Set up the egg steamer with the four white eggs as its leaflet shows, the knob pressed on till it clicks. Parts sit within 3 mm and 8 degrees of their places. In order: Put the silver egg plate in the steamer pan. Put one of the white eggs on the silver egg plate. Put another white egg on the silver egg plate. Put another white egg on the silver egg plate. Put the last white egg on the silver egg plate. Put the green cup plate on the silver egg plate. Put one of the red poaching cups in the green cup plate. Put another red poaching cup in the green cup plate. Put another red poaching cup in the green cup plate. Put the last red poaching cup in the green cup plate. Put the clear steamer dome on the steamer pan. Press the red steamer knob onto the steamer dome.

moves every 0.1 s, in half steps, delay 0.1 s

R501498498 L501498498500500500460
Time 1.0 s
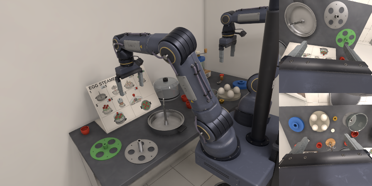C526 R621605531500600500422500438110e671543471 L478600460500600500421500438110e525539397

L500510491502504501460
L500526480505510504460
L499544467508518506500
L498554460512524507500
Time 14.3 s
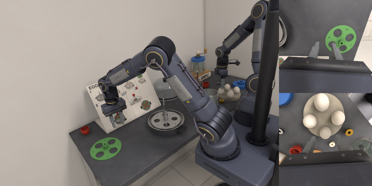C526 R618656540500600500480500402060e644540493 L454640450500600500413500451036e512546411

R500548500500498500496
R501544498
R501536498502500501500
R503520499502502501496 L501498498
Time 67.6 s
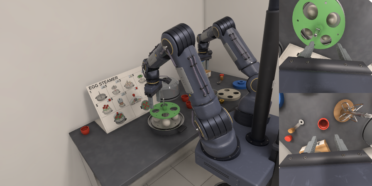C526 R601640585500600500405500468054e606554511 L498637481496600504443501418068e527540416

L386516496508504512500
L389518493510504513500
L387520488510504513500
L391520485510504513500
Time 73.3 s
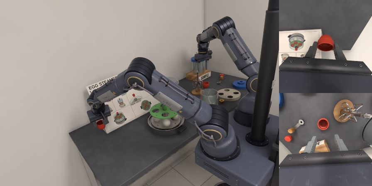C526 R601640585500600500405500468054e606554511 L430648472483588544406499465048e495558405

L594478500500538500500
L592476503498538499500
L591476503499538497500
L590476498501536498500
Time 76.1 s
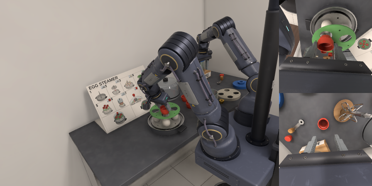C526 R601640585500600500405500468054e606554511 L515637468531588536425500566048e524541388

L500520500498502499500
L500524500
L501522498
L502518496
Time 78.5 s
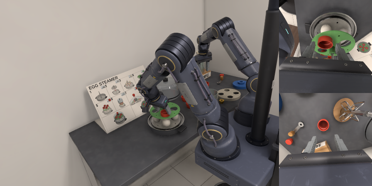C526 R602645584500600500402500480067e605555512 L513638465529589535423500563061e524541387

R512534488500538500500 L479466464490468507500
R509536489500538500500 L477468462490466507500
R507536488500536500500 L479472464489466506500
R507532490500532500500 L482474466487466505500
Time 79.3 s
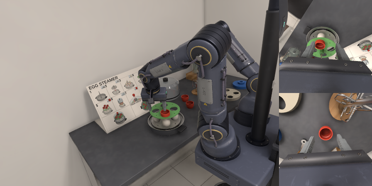C526 R605657581500600500402500521068e600559514 L504626452506596527402500520061e544538379

L485474469486466503500
L485474469487466501500
L487474470487468501500
L485472469487468499500
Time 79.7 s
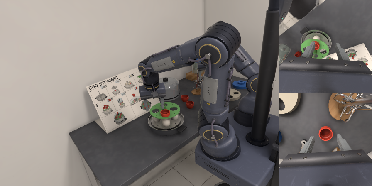C526 R605657581500600500402500521068e600559514 L501621446499598519400500495061e549537378

L484472467487466499500
L487472466487466499500
L485470465486466496500
L485468465486468496500
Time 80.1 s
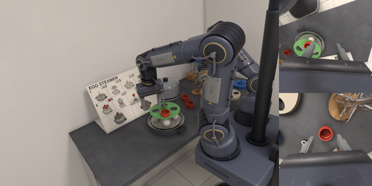C526 R605657581500600500402500521068e600559514 L498615439497600509404500471061e551537378

L483470464488470497500
L487472466491474496500
L489476471493480497500
L493482477495486498500
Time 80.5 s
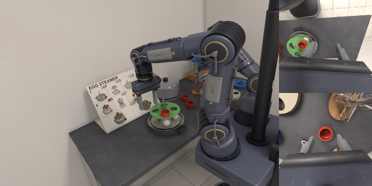C526 R605657581500600500402500521068e600559514 L495609432499600502412500453061e552537379

L495490487
hold
L501498498
hold
R501502498 L501498498500500500500
R501512498
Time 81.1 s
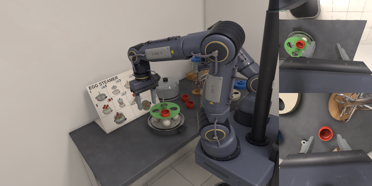C526 R605657581500600500402500521068e600559514 L494608431500600500413500451061e552537379

R500524500e490514509
R500534500500498500500e488518512
R501534498502498501495e492516514
R501532498
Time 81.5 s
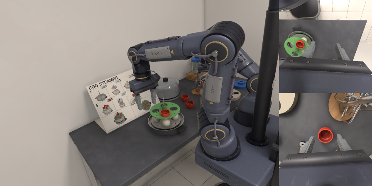C526 R605663581500600500402500520068e598562516 L494608431500600500413500451061e552537379

R501524498 L503500497
R501512498
hold
R501498498500500500495
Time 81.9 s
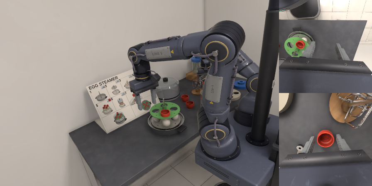C526 R605667581500600500402500520063e598563517 L494608431500600500413500451061e552537379

hold
R503500499500500500495
hold
R501498498500500500495
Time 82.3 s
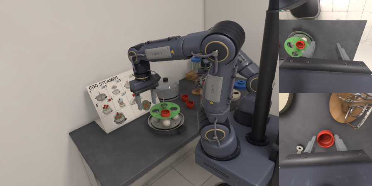C526 R605668581500600500402500520053e598564518 L494608431500600500413500451061e552537379

hold
R500498500500500500495
hold
R501496498
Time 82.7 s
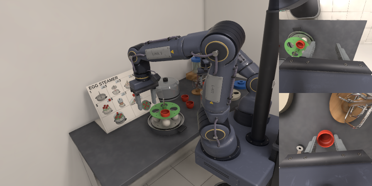C526 R605667581500600500402500520049e598564518 L494608431500600500413500451061e552537379

R501476498500498500500
R496452500500496500500
R481424505500492500500
R464412506500488500500
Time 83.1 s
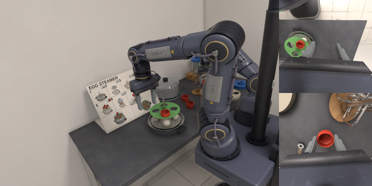C526 R604661582500600500402500518049e599560514 L494608431500600500413500451061e552537379

R447408507500486500500
R432416505500484500500
R419428495500482500500e477496477
R411440483500480500500
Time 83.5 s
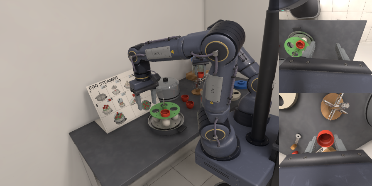C526 R591643583500600500400500507049e597557509 L494608431500600500413500451061e552537379

R409454464500480500500
R414466447499480502500 L501498498
R419478430499478502500
R424486419500476500500e481480444
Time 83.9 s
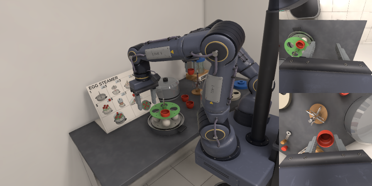C526 R573634575500600500400500492049e593554500 L494608431500600500413500451061e552537379

R429496412500476500500e480482441
R434500412500478500500
R436504411500478500500
R435504408500476500500
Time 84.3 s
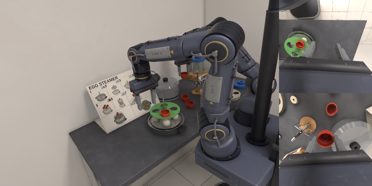C526 R558633557500600501403500476049e590550488 L494608431500600500413500451061e552537379

R436504413498476499500
R432504416498476499500
R428504416499476502500e478504455
R425502417499476502500
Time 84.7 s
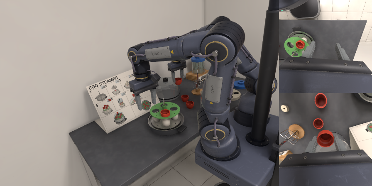C526 R544635538501600500409501459049e587549478 L494608431500600500413500451061e552537379

R425498417500478500500
R429496419500478500500
R429496414499478502500
R434498412499480502500
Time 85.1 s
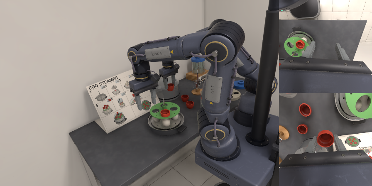C526 R528634521500600500417501444049e583551470 L494608431500600500413500451061e552537379

R439498410500480500500e478516460
R442498407500480500500e477516457
R444500403499482502500e479518458
R449502408499484502500
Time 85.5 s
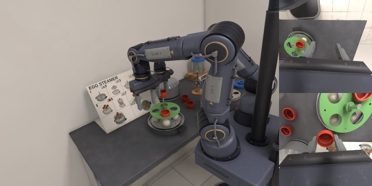C526 R514634501500600500426501433049e579554462 L494608431500600500413500451061e552537379

R455506413500486500500
R462508422500488500500
R472512440
R484514462499496502500
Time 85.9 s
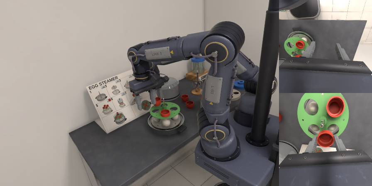C526 R505636484500600501433501426049e575558455 L494608431500600500413500451061e552537379

R493510482
hold
hold
hold
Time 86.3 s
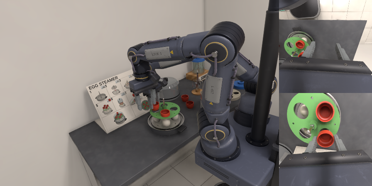C526 R503638480500600500433500425049e574559454 L494608431500600500413500451061e552537379

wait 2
R505498502
hold
R504498502
hold
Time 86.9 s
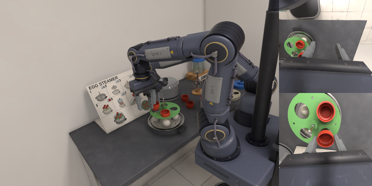C526 R503638481500600500433500425049e575559454 L494608431500600500413500451061e552537379

hold
R503510499
R504520500
R504524500
R503522499
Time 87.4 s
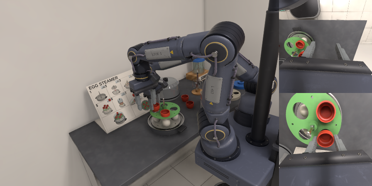C526 R503641481500600500433500425049e574560454 L494608431500600500413500451061e552537379

R503520499
R502516501
hold
hold
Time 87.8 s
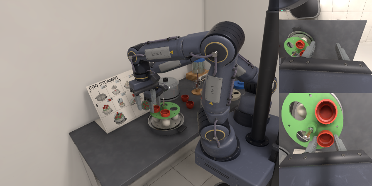C526 R503645481500600500433500425049e573561454 L494608431500600500413500451061e552537379

hold
R503498499
hold
hold
R503498497
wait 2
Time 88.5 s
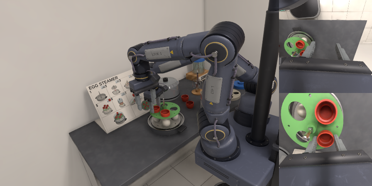C526 R503645480500600500433500425049e573561454 L494608431500600500413500451061e552537379

R502498501
hold
R502500501500500500512
hold
R503498499
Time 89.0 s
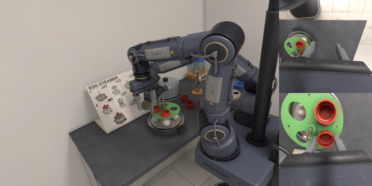C526 R503645481500600500433500425049e573561454 L494608431500600500413500451061e552537379

hold
hold
hold
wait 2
R504480500
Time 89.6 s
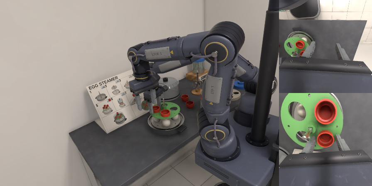C526 R503645481500600500433500425061e573561454 L494608431500600500413500451061e552537379

R507464505500500500507
R521460522e515482505
R541468542500502500500
R555476559500504500500
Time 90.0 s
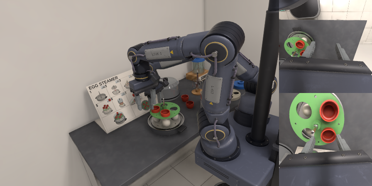C526 R507638485500600500433500426068e577557456 L494608431500600500413500451061e552537379

R565484572500506500500
R571496577500506500500
R573506578500506500500e526478531
R571516577500508500500
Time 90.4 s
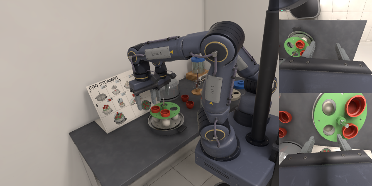C526 R521637501500600500430500429068e583550462 L494608431500600500413500451061e552537379

R567524575500508500500
R570530574501508498500
R572534575501508498500
R571536573500506500500
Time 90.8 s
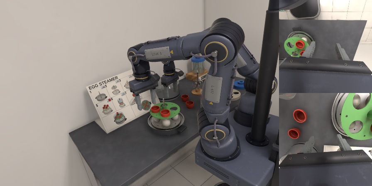C526 R535643517500600500426500433068e587548471 L494608431500600500413500451061e552537379

R567534571500506500500e506502540
R569534572500508500500e504504541
R567532571502506501500e505506544
R562530567502504501500
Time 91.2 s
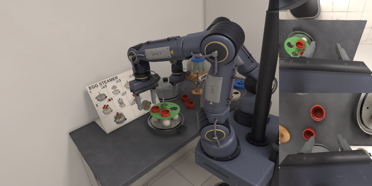C526 R548651532500600500423500436068e588549480 L494608431500600500413500451061e552537379

R554528556500504500500
R539528541
R524524524
R513514510
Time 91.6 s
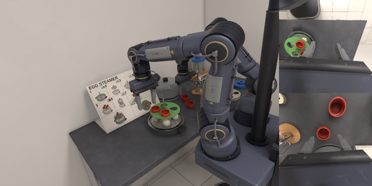C526 R557657541500600499422499438068e589551488 L494608431500600500413500451061e552537379

R505504502503502499500
hold
R501498498500500500500
hold
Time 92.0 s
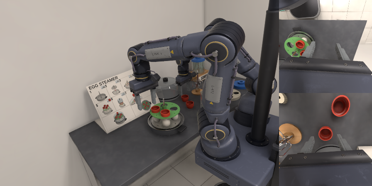C526 R557657542500600500421500438068e588551488 L494608431500600500413500451061e552537379

hold
R503512499
R503526499
R503534499
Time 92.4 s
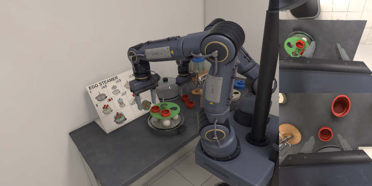C526 R557660542500600500421500438068e587552489 L494608431500600500413500451061e552537379

R500534500502500501495
R501530498
R501524498
R503514499
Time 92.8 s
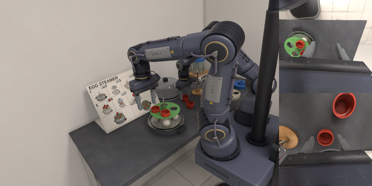C526 R557667542500600501421500438063e585555491 L494608431500600500413500451061e552537379

R503504499500500500495
hold
R503498499499500502495
hold
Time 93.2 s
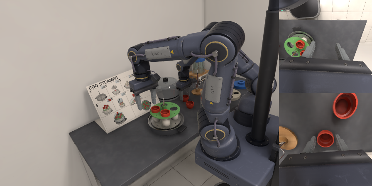C526 R557667542500600500422500438053e585555491 L494608431500600500413500451061e552537379

R502498501500500500495
hold
R501500498500500500495
hold
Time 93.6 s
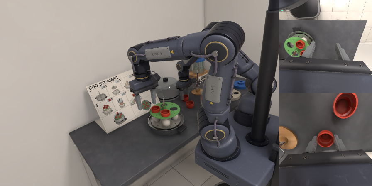C526 R557667542500600500422500438049e585555491 L494608431500600500413500451061e552537379

hold
R503498499500500500505
R499488497
R494470493500504500500
R482454477500510500500
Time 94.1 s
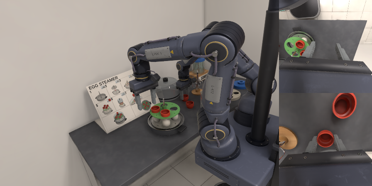C526 R556665541500600500421500439049e586554490 L494608431500600500413500451061e552537379

R463448455500516500500e495484446
R447446437500522500500e489488432
R442448429500528500500
R441446426500532500500
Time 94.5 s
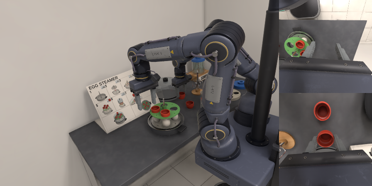C526 R546654530500600500412500452049e585551477 L494608431500600500413500451061e552537379

R441444426500534500500
R442442429500536500500
R444440429498536499500
R444446429497534501500e490508443
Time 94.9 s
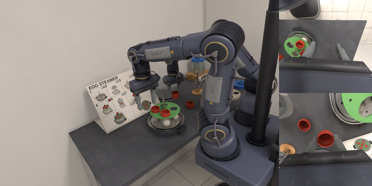C526 R534642514500600500403500476049e584550464 L494608431500600500413500451061e552537379

R438454423499534502500
R438472423500530500500
R444490428500524500500
R454504441499518502500
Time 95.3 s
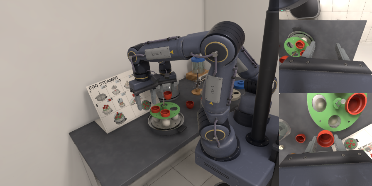C526 R521636499501600500400501497049e580554453 L494608431500600500413500451061e552537379

R469510456499512502500
R484510476
R494506489500502500500
hold
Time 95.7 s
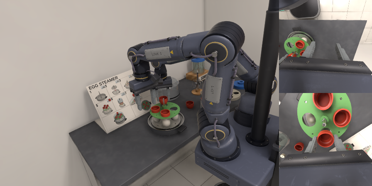C526 R516638492500600500400500503049e578556450 L494608431500600500413500451061e552537379

hold
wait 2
R504510500
R506520501
R504524502
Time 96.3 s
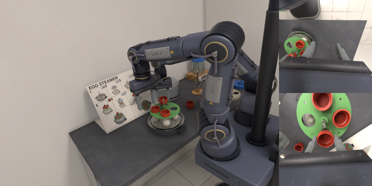C526 R516639492500600500400500503049e578557450 L494608431500600500413500451061e552537379

R504520502499500502500
R503518499
R503516499
R503510499
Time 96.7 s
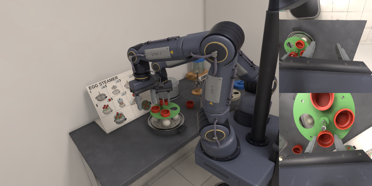C526 R516644492500600500400500503049e576558450 L494608431500600500413500451061e552537379

hold
hold
hold
R503498499500500500512
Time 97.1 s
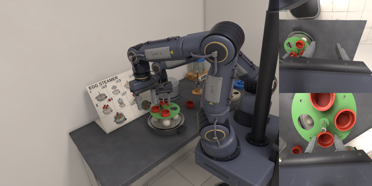C526 R516645492500600500400500503049e576558450 L494608431500600500413500451061e552537379

hold
hold
R504498502
hold
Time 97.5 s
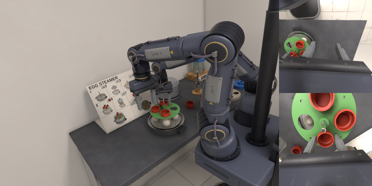C526 R516645492500600500400500503061e576558450 L494608431500600500413500451061e552537379

hold
hold
hold
R504480500
R510464502500498500507e511490496
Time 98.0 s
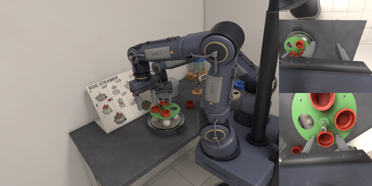C526 R517644493500600500400500503061e577558450 L494608431500600500413500451061e552537379

R525460513500488500500
R544470524500478500500
R558480532500470500500
R561488535500466500500
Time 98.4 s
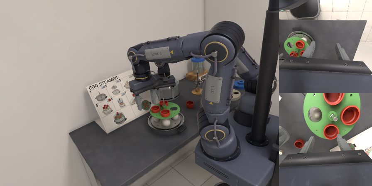C526 R524637497500600500401500489068e583552453 L494608431500600500413500451061e552537379

R560498533500464500500
R558504532500464500500
R554512530501464498500
R551518529501464498500e519486521
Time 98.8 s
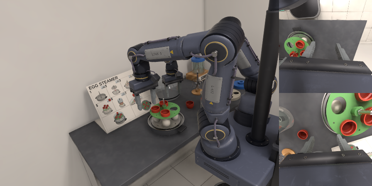C526 R536638504500600500407500463068e590546459 L494608431500600500413500451061e552537379

R548526525500464500500
R544528524502466501500
R544532524502464501500
R546534525500464500500
